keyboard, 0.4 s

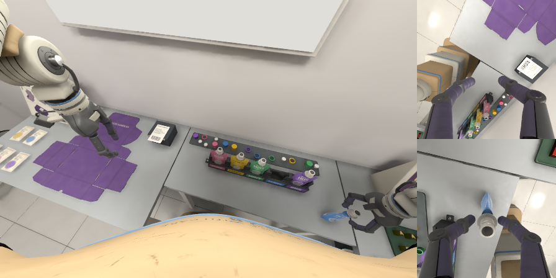R 510 567 66, 0 100 0, -12 0 -99, 39, tips 0 -28 146, 0 28 147. L -277 344 221, 0 100 0, -32 0 95, 40, tips 0 29 146, 0 -28 146. Base. Head 0 55. Camera 684, 0 82 57, 100 0 0

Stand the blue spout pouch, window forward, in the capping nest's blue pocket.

R> x16 thumb 0 5 0 index 0 -4 0
